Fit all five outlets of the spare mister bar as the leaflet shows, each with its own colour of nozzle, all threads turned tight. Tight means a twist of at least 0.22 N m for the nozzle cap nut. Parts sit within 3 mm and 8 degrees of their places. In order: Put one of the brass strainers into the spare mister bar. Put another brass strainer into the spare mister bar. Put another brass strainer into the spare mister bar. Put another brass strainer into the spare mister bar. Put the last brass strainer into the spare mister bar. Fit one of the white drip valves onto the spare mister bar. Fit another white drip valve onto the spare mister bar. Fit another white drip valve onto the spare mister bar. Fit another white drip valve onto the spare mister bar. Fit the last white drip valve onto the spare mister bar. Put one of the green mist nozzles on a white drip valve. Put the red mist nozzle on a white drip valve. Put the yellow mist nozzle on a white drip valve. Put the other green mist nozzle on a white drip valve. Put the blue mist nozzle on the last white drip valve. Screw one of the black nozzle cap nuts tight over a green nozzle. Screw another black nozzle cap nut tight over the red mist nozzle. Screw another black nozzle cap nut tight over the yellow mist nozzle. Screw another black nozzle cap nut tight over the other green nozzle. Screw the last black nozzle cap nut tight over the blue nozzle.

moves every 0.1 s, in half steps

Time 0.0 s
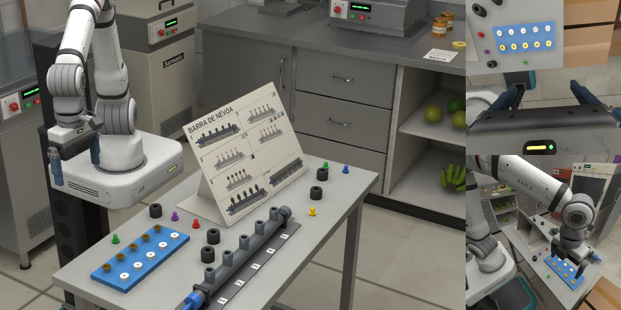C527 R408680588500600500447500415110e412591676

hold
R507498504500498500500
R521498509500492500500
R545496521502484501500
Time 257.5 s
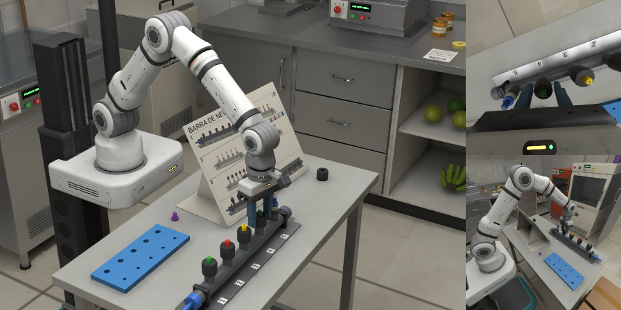C527 R517721597500600500435500424043e459613653

R500500500500376500500
R499500502500376500500
R499500502500376500500
R498500499500376500500
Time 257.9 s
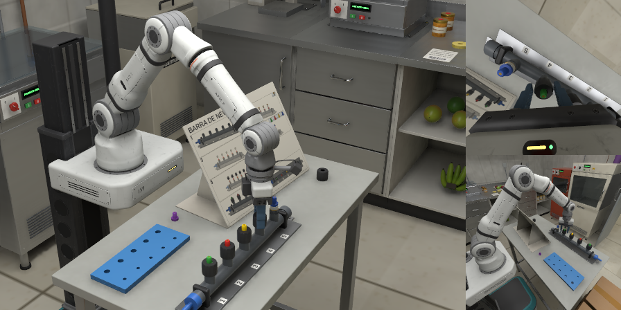C527 R517721597500600500519500402043e459613653

R498500499500378500500
R500500500500392500500
R500500500500414500482
R500498500500446500500
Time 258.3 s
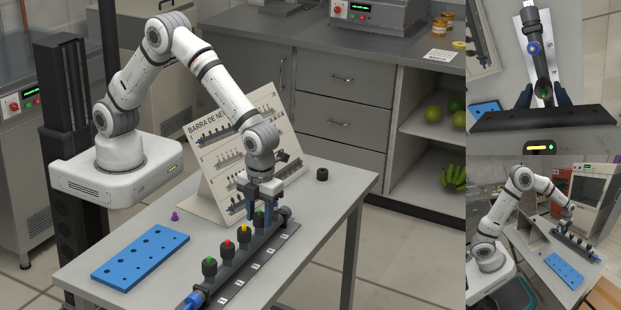C527 R516721597500600500582500442043e459613652

hold
R500498500500496500500
hold
R499500502500500500500
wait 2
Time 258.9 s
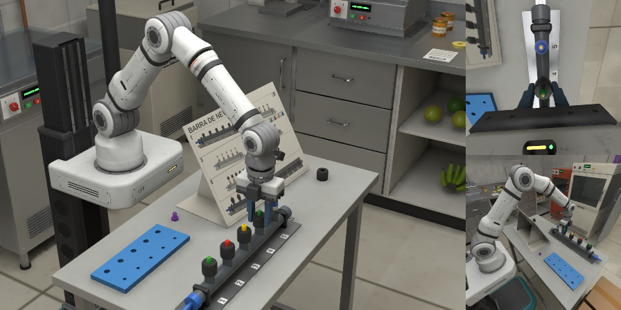C527 R517721597500600500587500451034e459613652

R499500502500548500500
R499500502500598500500
R499500502500620500500
R499500502500622500500
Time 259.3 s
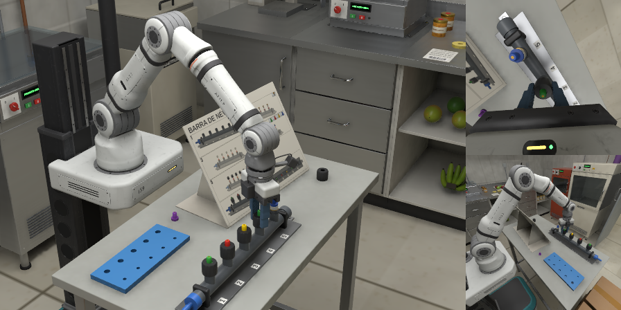C527 R516721597500600500539500408034e459613652

R500500500500622500500
R500500500500622500500
R500500500500622500500
R500500500500622500500
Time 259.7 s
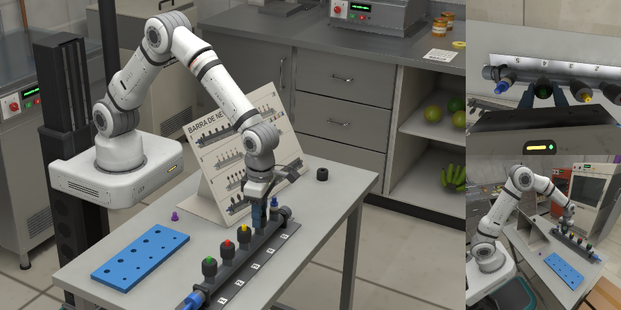C527 R517721597501600500464500407034e459613652

R500500500499622502500
R501500498500622503500
R501500498500622500500
R500500497500622500500
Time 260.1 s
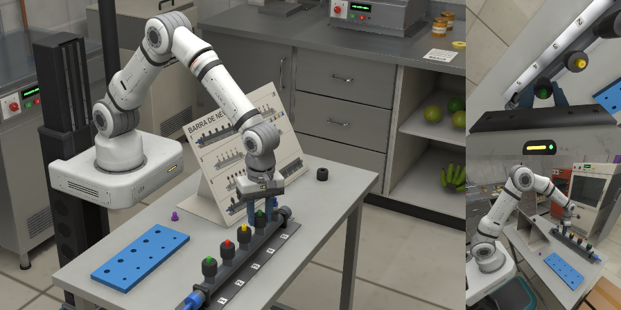C527 R517721597500600500402500479034e460613652

R500500497500622500500
R500500497499622502500
R500500497499622502500
R498500496499616502500
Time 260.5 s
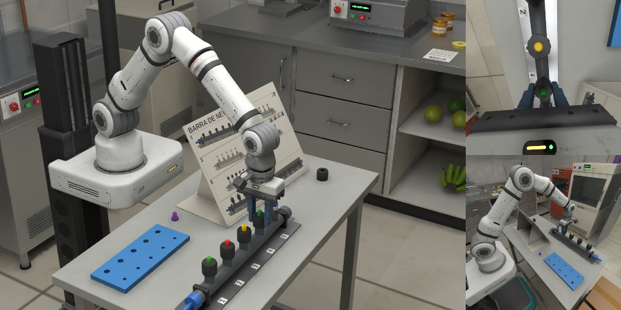C527 R517722597501600500421500562034e460613652

R497500497499586502500
R497500497499552502500
R497500497499534502500
R497500497499530502500
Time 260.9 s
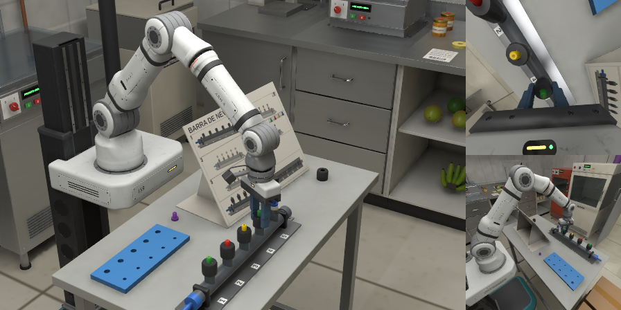C527 R517722597501600500451500587034e459613652

R497500497500530500500
R498500499500530500500
R498500499500530500500
R498500499500530500500
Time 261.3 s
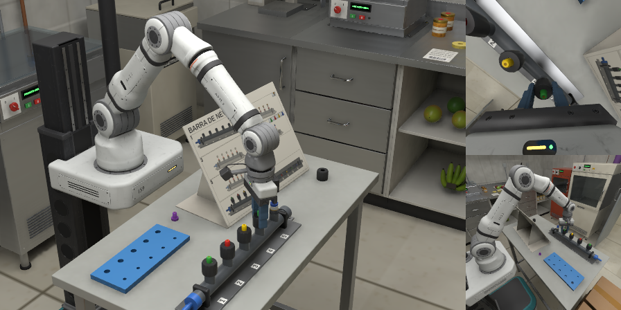C527 R517722597501600500470500595034e459613652

R498500499500532500500
R498500499500530500500
R498500499500524500500
R500500500500516500500
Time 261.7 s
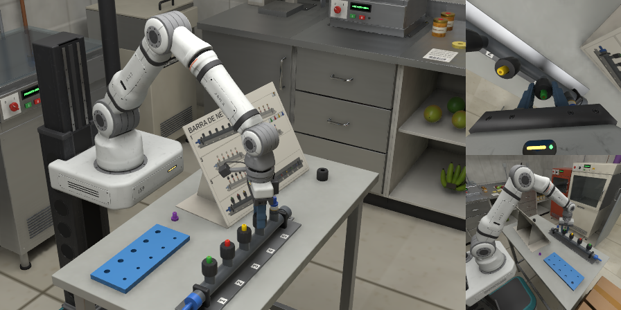C527 R516722597501600500487500599034e459613652

R500500500500514500500
R500500500500512500500
R500500500500496500500
hold
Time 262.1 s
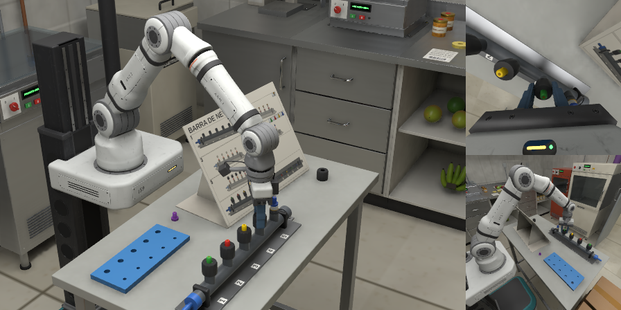C527 R517722597501600500490500599034e459613652

hold
hold
hold
R500500500500498500513
hold
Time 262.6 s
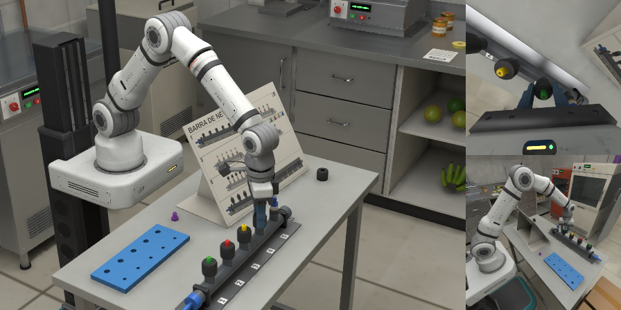C527 R517722597501600500489500599040e459613652

hold
hold
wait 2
R500486500
R500470500
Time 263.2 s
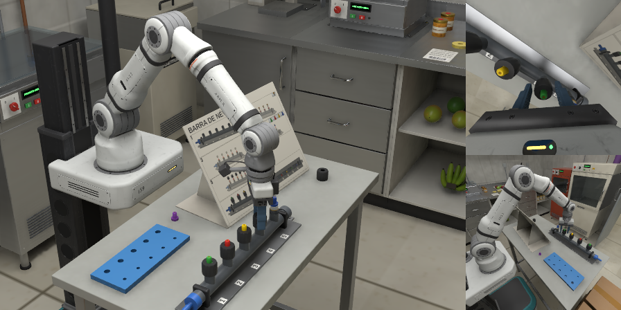C527 R517721597501600500488500599047e459613653

R499444502500492500500
R502428507500480500500
R516434528500462500500
R531456554500446500500
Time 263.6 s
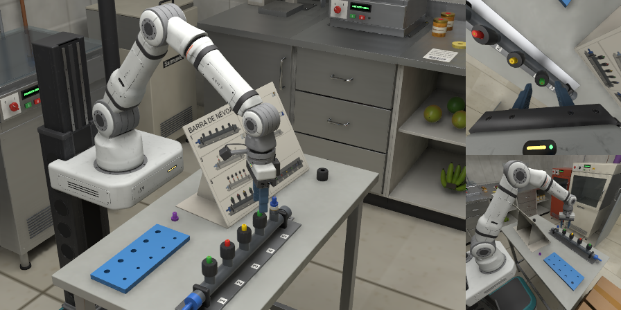C527 R518708599501600500474500597047e456609657

R544486575500428500500
R550506587500416500500
R552520594500412500500
R553524596500410500500
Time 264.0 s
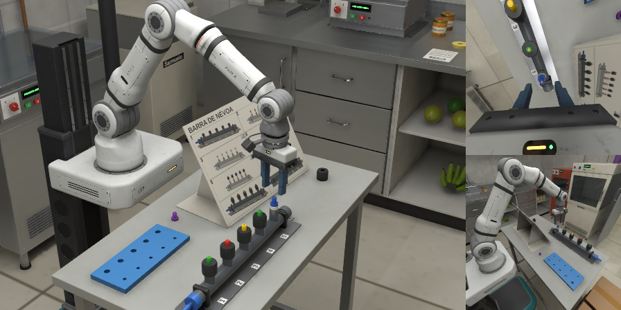C527 R528708616501600500426501567047e459607665

R552524594502410501500
R550524593502410501500
R553524593501410498500
R552524594501408498500
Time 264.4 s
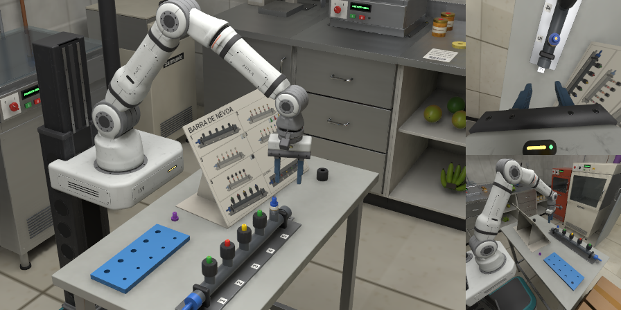C527 R539713636500600500400500508047e466608672

R552524594500408500500
R553526593500410500500
R553526593500410500500
R550524593503410500500
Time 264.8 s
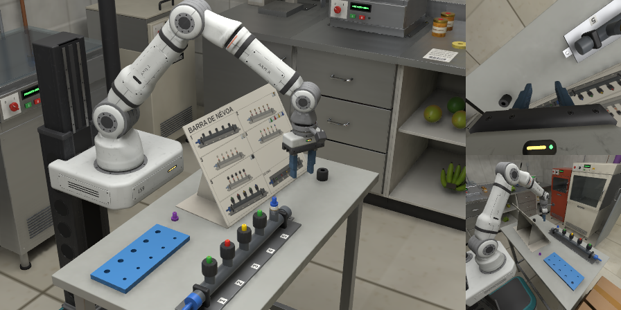C527 R550719656500600499416500445047e473612680

R550524593503410500500
R552524592501412498500
R553524593500422500500
R550524590500434500500
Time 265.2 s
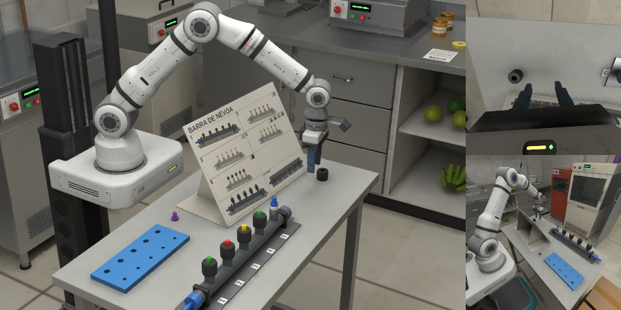C527 R561724675500600500464500407047e482617687

R545526581500454500500
R536528566501472498500
R521528541501486498500
R509524518
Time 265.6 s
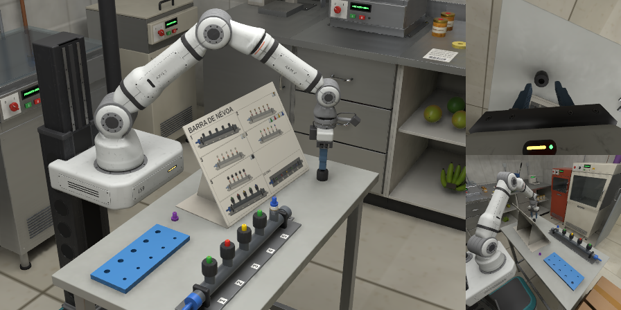C527 R569730689500600500488500401047e488623694

R503512503
R500506500
hold
hold
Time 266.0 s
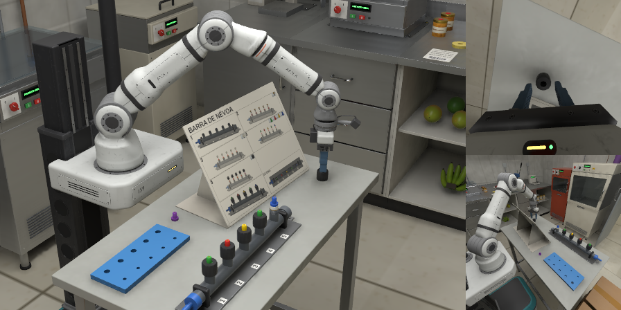C527 R569732689500600500488500401047e489624694

hold
R500510500
R500522500
R500532500
R500532500
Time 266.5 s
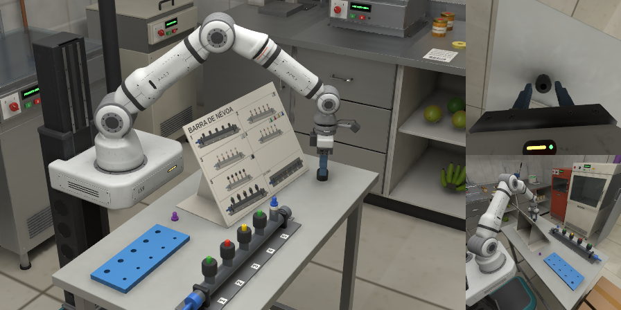C527 R569735689500600500488500401047e490626694

R498526499
R500518500
R500508500
hold
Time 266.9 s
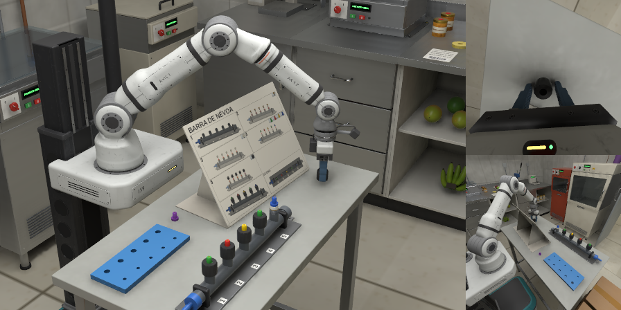C527 R569740689500600500488500401047e492628694

hold
R500498500500500500493
R500500500
hold
hold
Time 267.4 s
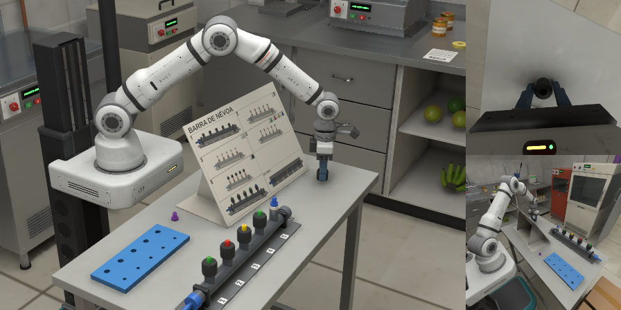C527 R569740689500600500488500401040e492628694

R499500502500500500488
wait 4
R500500500500500500490
hold
hold
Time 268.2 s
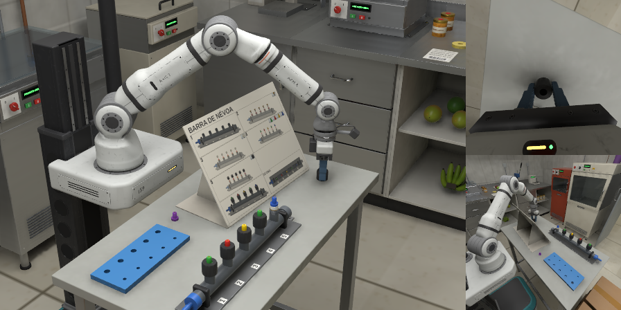C527 R569740689500600500488500401034e492628694

R498488496500492500500
R495474491500482500500
R483460468500464500500
R469456443502448501500
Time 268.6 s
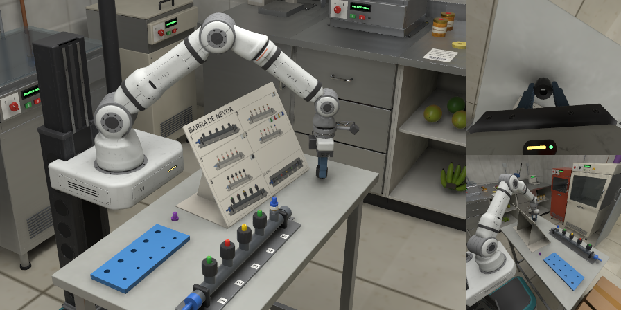C527 R567735687500600500502500400034e489625692

R458458422502432501500
R450462413500424500500
R450464410500420500500
R450464410500418500500
